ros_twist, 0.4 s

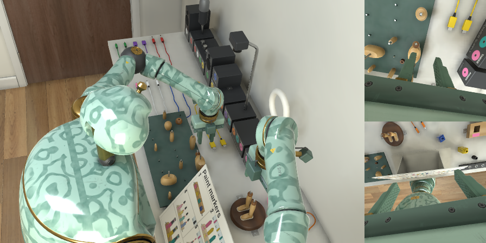R 412 -131 455, 0 0 -100, 0 -100 0, 110. L 471 319 138, 0 0 -100, 100 -8 0, 35. Base. Camera 1 -618 1322, 26 64 -72, 94 -33 4

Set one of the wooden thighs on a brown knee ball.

right_twist: {linear: {x: 0.000, y: 0.000, z: 0.000}, angular: {x: 0.00, y: 0.00, z: 0.00}}
right_gripper: {position: 0.110}
left_twist: {linear: {x: -0.043, y: 0.160, z: -0.035}, angular: {x: 0.00, y: 0.00, z: 0.00}}
left_gripper: {position: 0.035}
cmd_vel: {linear: {x: 0.000, y: 0.000}, angular: {z: 0.000}}
